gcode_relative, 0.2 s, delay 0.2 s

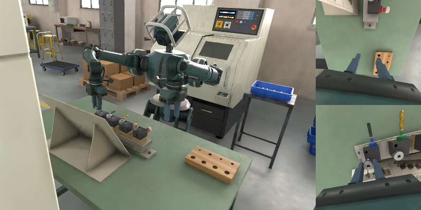R 515 -193 141, 2 0 -100, 19 98 0, 27. L 603 253 245, 0 0 -100, -93 36 0, 46. Base. Camera 1327 496 631, -84 -35 -41, -41 91 6

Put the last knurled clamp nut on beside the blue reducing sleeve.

T1 G91 G1 X0.1 Y0.1 Z-3.2 A0.0 B0.0 C0.0 S13.8
